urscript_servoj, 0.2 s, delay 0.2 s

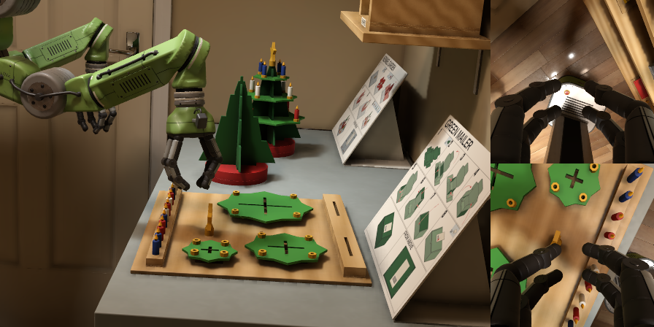R joints 45 -24 85 55 117 140 -91, 347 -523 116, -2 -20 -98, -98 20 -2, 24, tips 18 -20 147, 18 20 146, -18 20 147, -18 -21 146. L joints 0 -32 82 61 122 145 -128, 439 200 64, -1 0 -100, 35 -94 0, 26, tips 18 21 146, 18 -21 147, -18 -21 147, -18 21 147. Torso joints 676. Base. Camera -411 -1868 578, 53 81 -26, 84 -53 6
servoj([0.7912, -0.4167, 1.4836, 0.9684, 2.0383, 2.4391, -1.5929]) # right
rq_move(207) # right
set_thumb([0.018, -0.020, 0.147]) # right
set_index([0.018, 0.020, 0.146]) # right
set_middle([-0.018, 0.020, 0.147]) # right
set_ring([-0.018, -0.021, 0.146]) # right
servoj([0.0063, -0.5665, 1.4373, 1.0689, 2.1328, 2.5308, -2.2315]) # left
rq_move(202) # left
set_thumb([0.018, 0.021, 0.146]) # left
set_index([0.018, -0.021, 0.147]) # left
set_middle([-0.018, -0.021, 0.147]) # left
set_ring([-0.018, 0.021, 0.147]) # left
set_torso([0.676])
set_base([0.000, 0.000, 0.0000])

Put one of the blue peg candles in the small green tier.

servoj([1.0770, -0.2650, 1.4132, 0.8285, 2.1142, 2.4627, -1.6594]) # right
rq_move(206) # right
set_index([0.018, 0.020, 0.147]) # right
set_ring([-0.018, -0.020, 0.146]) # right
servoj([0.0054, -0.5661, 1.4371, 1.0686, 2.1319, 2.5306, -2.2308]) # left
set_base([0.000, 0.000, 0.0001])
